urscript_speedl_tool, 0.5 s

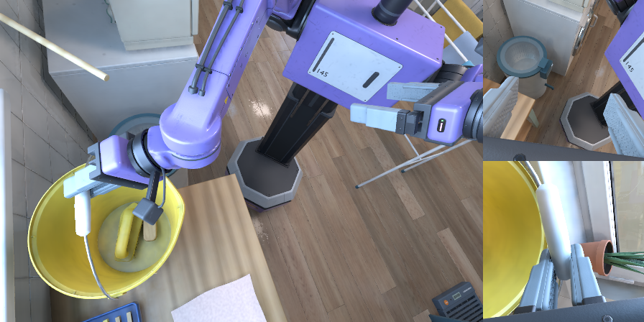R -182 408 116, -81 53 -25, -51 -85 -13, 18. L 283 281 253, -44 67 59, 82 3 57, 94. Camera 1663, 17 90 40, 98 -18 0

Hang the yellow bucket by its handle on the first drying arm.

speedl(in_tool([-0.065, 0.036, -0.089, -0.01, -0.19, 0.11]), a=5) # right
rq_move(254) # right
speedl(in_tool([0.000, 0.000, 0.000, 0.00, 0.00, 0.00]), a=5) # left
rq_move(0) # left
